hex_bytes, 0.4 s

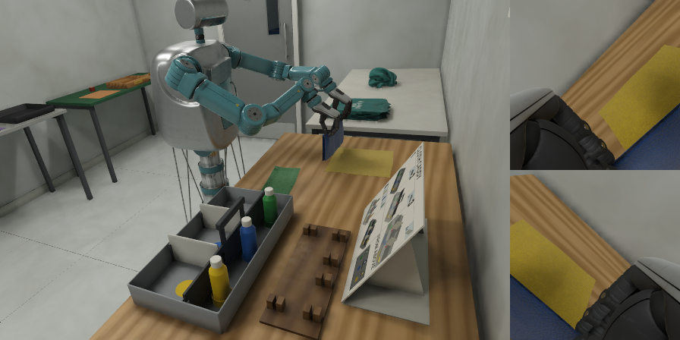R 268 524 1327, 2 100 -1, 89 -3 -46, 0, tips 16 30 123, 21 44 123, 5 44 124. L 357 524 1503, 2 100 -1, -89 3 45, 0, tips 16 -30 124, 21 -43 123, 5 -43 123. Base. Camera 678, -4 45 89, 100 9 0

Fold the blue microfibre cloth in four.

8026449287C280A802FFF80080080080080080080080080080B9BC9298378137FDFFF800800800800800800800800800800800800
